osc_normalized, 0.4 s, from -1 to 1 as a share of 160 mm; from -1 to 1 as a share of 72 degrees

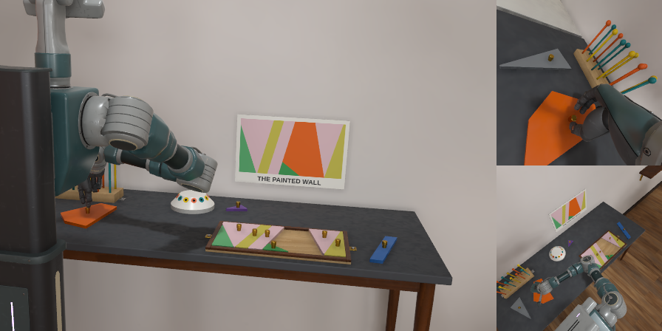R 475 137 50, 2 0 -100, 77 63 2, 25, tips 15 26 125, 21 67 126, 4 66 125, -9 33 67, -20 34 61. Base. Camera -1034 -598 569, 96 14 -23, 15 -99 4

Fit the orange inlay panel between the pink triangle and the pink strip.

[0.002, 0.002, -0.110, 0.000, 0.000, 0.000, 0.47, 0.000, 0.000, 0.000, 0.000, 0.000, 0.000, 0.000, 0.000, 0.000, 0.000, 0.000, 0.000, 0.000, 0.000, 0.000, 0.000, 0.000, 0.000]
